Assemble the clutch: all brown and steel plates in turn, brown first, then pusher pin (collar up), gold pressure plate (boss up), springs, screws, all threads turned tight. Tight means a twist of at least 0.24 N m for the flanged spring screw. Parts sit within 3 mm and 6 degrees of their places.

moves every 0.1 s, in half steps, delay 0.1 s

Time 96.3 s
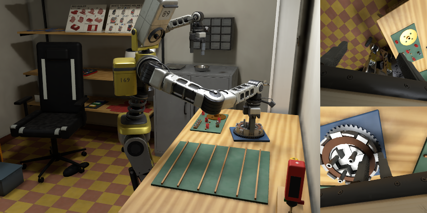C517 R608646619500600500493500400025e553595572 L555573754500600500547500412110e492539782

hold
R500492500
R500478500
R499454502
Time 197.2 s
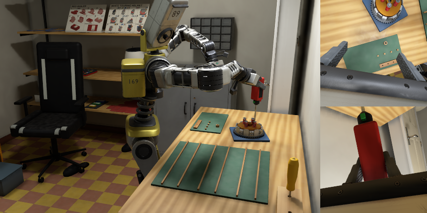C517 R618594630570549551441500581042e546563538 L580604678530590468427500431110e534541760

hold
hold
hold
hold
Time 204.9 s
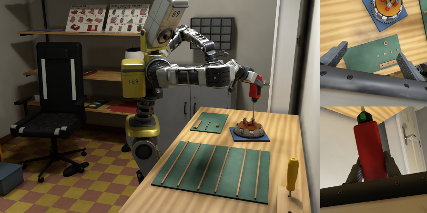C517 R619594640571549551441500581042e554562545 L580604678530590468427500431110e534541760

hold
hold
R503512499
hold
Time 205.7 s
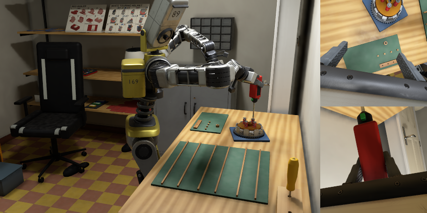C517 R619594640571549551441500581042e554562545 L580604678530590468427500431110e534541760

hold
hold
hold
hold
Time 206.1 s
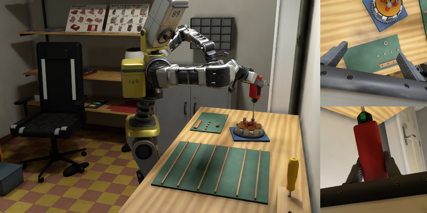C517 R619595640571549551442500581042e554562545 L580604678530590468427500431110e534541760

hold
hold
R502510501
hold
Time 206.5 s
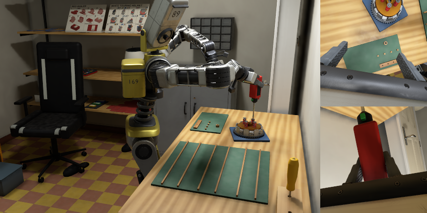C517 R619595640571549551442500581042e554562545 L580604678530590468427500431110e534541760

hold
R503508499
hold
hold
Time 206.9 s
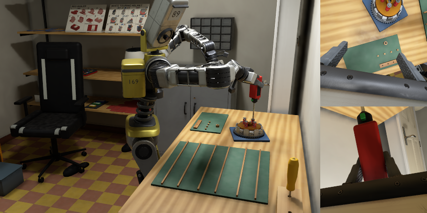C517 R619595640571549551441500581042e554562545 L580604678530590468427500431110e534541760

hold
hold
hold
hold
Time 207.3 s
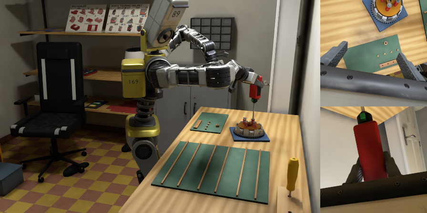C517 R619595640571549551441500581042e554562545 L580604678530590468427500431110e534541760

hold
hold
hold
hold
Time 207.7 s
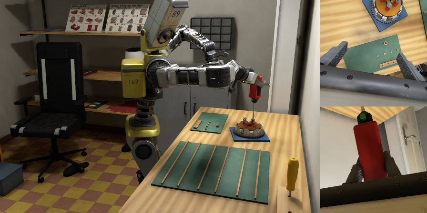C517 R619595640571549551441500581042e554562545 L580604678530590468427500431110e534541760

hold
hold
hold
hold
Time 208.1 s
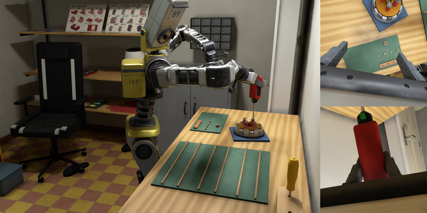C517 R619595640571549551441500581042e554562545 L580604678530590468427500431110e534541760

hold
hold
hold
hold
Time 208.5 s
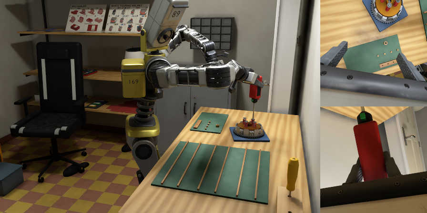C517 R619595640571549551441500581042e554562545 L580604678530590468427500431110e534541760

hold
hold
hold
hold
hold
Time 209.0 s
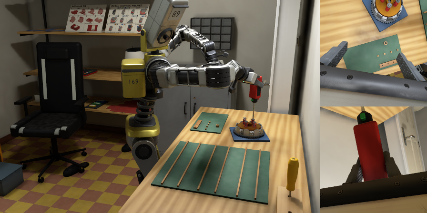C517 R619595640570549552440501580042e554562545 L580604678530590468427500431110e534541760

hold
hold
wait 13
R504506498500508500500
hold
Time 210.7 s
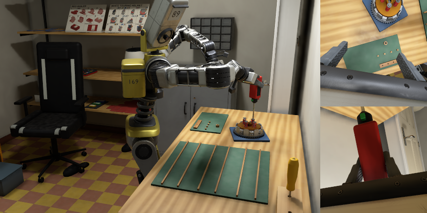C517 R619595640570549552441501580042e554562545 L580604678530590468427500431110e534541760

hold
R504506498500506500500
R504506498500508500500
hold
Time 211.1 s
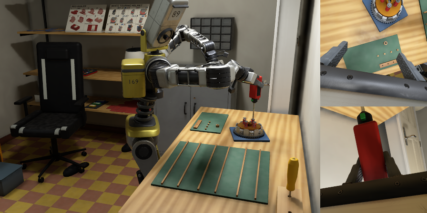C517 R619595640571549550442501582042e554563545 L580604678530590468427500431110e534541760

hold
R502508497500506500500
hold
hold
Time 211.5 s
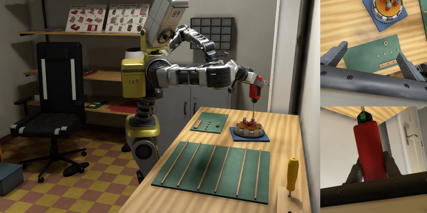C517 R619595640572549549443501582042e554563546 L580604678530590468427500431110e534541760

R504508498499508502500
R504508498501512503500
hold
hold
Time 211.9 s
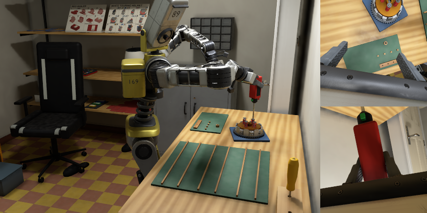C517 R619595640573549547446501584042e555563546 L580604678530590468427500431110e534541760

R504508498500510500500
R504506498500512500500
hold
R504506498502508501500
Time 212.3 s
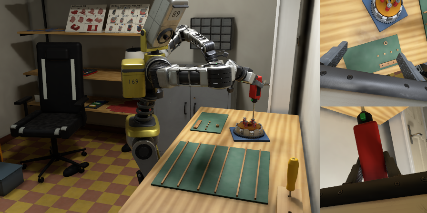C517 R619595640575549545448501585042e556563547 L580604678530590468427500431110e534541760

hold
hold
R504508498500510500500
R504508498500512500500
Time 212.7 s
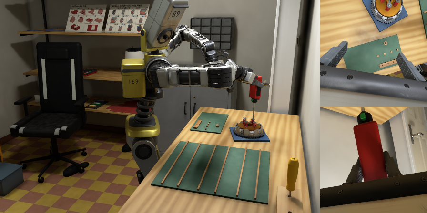C517 R619595640575549544449501586042e556563547 L580604678530590468427500431110e534541760

hold
hold
R504508498500510500500
R504508498502512501500
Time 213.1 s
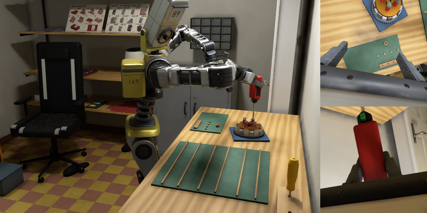C517 R619595640577549542452501588042e557563548 L580604678530590468427500431110e534541760

R504508498502512501500
hold
hold
R504508498502510501500
R504508498502512501500
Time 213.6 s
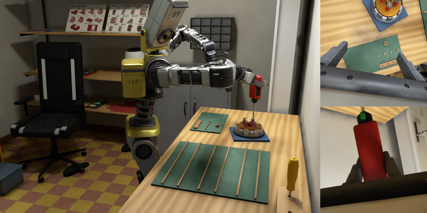C517 R619595640578549539455501589042e557563549 L580604678530590468427500431110e534541760

hold
R504508498502512501500
Re509496512
hold
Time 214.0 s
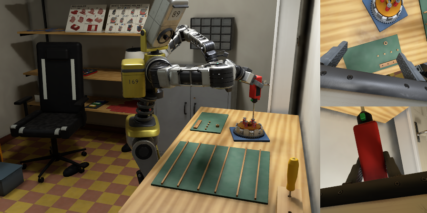C517 R619595640578549538456501590042e558563549 L580604678530590468427500431110e534541760

hold
R501504498501502503500
R499498497502494501500
R498494499
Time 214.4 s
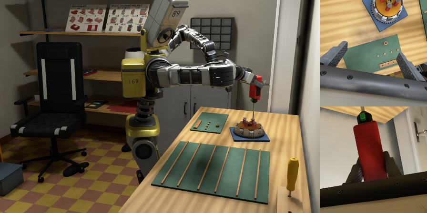C517 R619595640578549539455501589042e557562549 L580604678530590468427500431110e534541760

R498488499499496502500
R495476501
R486468501500496500500
R466478503501488498500
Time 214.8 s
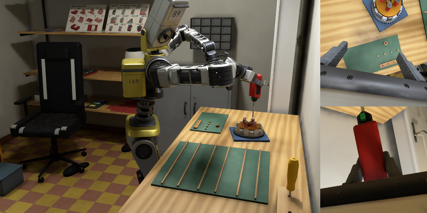C517 R618592640576550541452500588042e556562548 L580604678530590468427500431110e534541760

R451492504500482500500
R453502505500482500500
R468508504500488500500e486502488
R485508503500494500500e492498493
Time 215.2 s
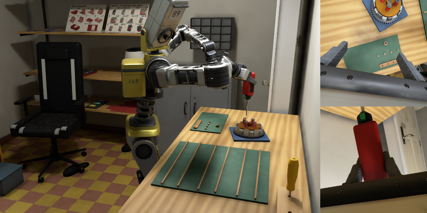C517 R609591641571549550443500582042e552561544 L580604678530590468427500431110e534541760

hold
L500500500
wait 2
R501502503
R501506503
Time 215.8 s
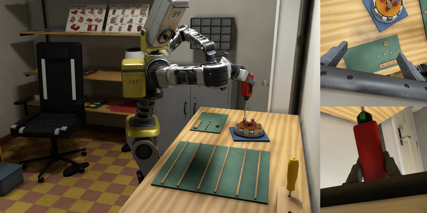C517 R608592641571549551442500581042e552561543 L580604678530590468427500431110e534541760

R501508503
R500508500
R500504500
hold
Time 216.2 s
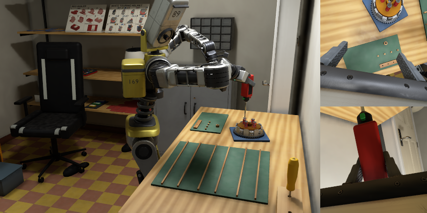C517 R609593641571549551442500581042e552562544 L580604678530590468427500431110e534541760

hold
R502506501
R502508501
R502510501
R503512502
hold
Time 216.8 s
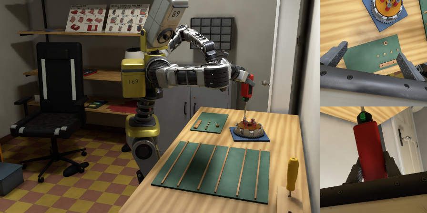C517 R609593641571549551442501581042e552562544 L580604678530590468427500431110e534541760

hold
hold
R503512499
hold
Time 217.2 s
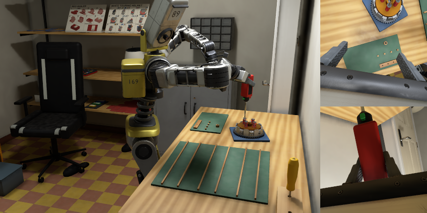C517 R609593641571550551441501581042e552562544 L580604678530590468427500431110e534541760

hold
R503512502
hold
hold
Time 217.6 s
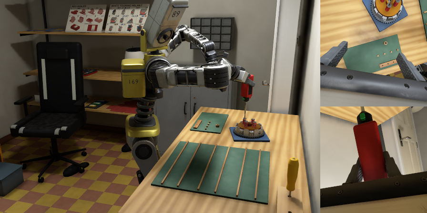C517 R609594641571550551441501581042e552562544 L580604678530590468427500431110e534541760

R503512499
hold
hold
R503514502
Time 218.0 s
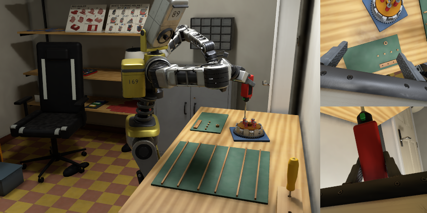C517 R609594641571549551441501581042e552562544 L580604678530590468427500431110e534541760

hold
hold
hold
hold
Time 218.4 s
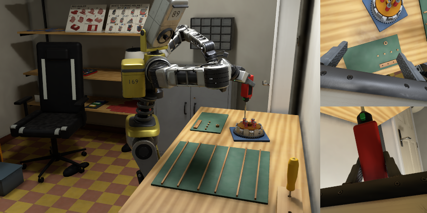C517 R609594641571550551441501581042e553562544 L580604678530590468427500431110e534541760

hold
hold
hold
R503514499
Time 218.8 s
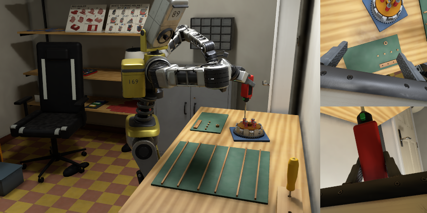C517 R609594641571550551441501581042e553562544 L580604678530590468427500431110e534541760

hold
hold
hold
hold
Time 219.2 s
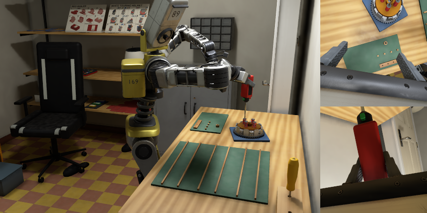C517 R609594641571549551441501581042e552563544 L580604678530590468427500431110e534541760

hold
hold
R502514501
hold
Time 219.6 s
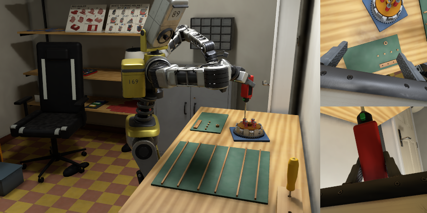C517 R609594641571549551441501581042e552563544 L580604678530590468427500431110e534541760

hold
hold
hold
hold
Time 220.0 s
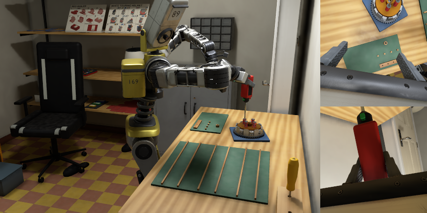C517 R609594641571549551441501581042e552563544 L580604678530590468427500431110e534541760

hold
hold
R503514502
hold
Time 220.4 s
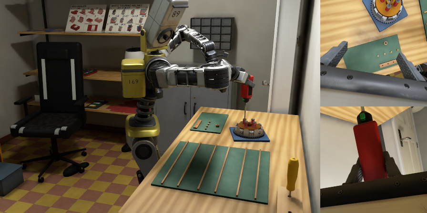C517 R609594641571549551441501581042e552563544 L580604678530590468427500431110e534541760

hold
R503512499
hold
hold
